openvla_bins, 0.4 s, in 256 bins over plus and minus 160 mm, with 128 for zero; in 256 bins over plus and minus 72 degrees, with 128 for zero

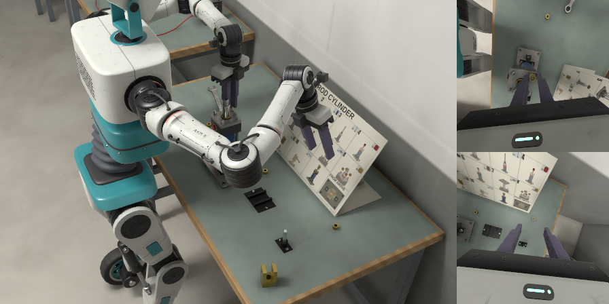R 260 -7 1504, 33 70 64, 59 37 -72, 60. L 6 -153 1763, 0 76 65, 68 -48 56, 23. Base. Camera 1278, 1 -76 -65

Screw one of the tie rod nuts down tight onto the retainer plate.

128 128 128 128 128 128 120 127 128 128 128 103 107 45 128 128 128
